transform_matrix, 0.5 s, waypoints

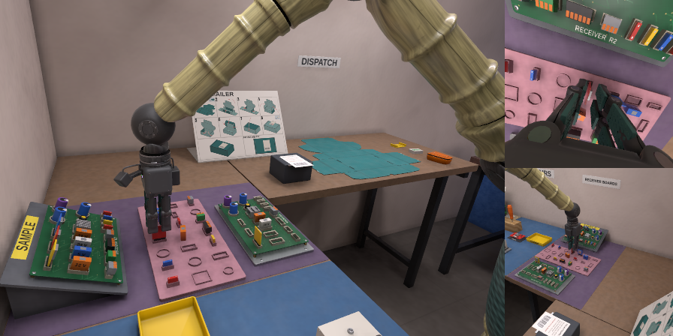R 840 -258 53, 0 0 -100, 41 -91 0, 19. Base. Camera 650 370 448, -3 -93 -37, -100 1 6
matrix: 0.910 0.413 0.005 0.840 0.414 -0.910 -0.003 -0.258 0.003 0.004 -1.000 0.053; gripper: 0.019
base: 0.000 0.000 0.000

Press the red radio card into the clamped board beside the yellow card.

matrix: 0.911 0.413 0.006 0.840 0.413 -0.911 -0.002 -0.259 0.004 0.004 -1.000 0.039
